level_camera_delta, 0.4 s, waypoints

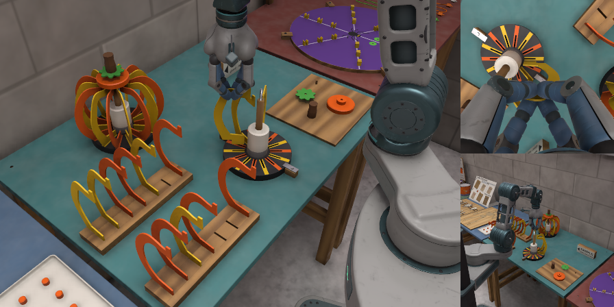R 6 551 786, 0 100 0, -71 0 70, 5, tips 0 -11 157, 11 0 157, 0 13 156, -12 0 157. Base. Camera 748, 0 69 73, 100 -1 0

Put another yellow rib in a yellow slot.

R502514500500500500495t500511494i482500490m500485491r518500489 B500500500
